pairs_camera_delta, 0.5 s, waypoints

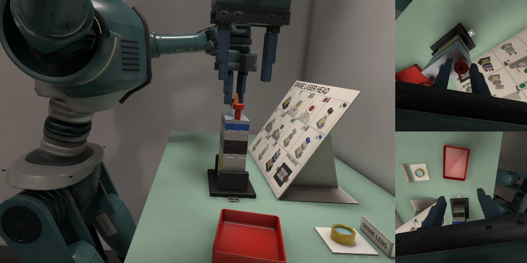R 75 -92 461, -4 97 23, -98 0 -17, 60. L 94 -84 760, -5 98 22, 75 -11 65, 34. Base. Camera 304, 5 -97 -22

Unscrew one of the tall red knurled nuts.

R: position x=+0 y=+0 z=+0 | L: position x=+0 y=+0 z=+0 rotation rx=+0.0 ry=-0.1 rz=+0.0 grip=-20 | base forward=+0 left=+0 turn_left=+0.0
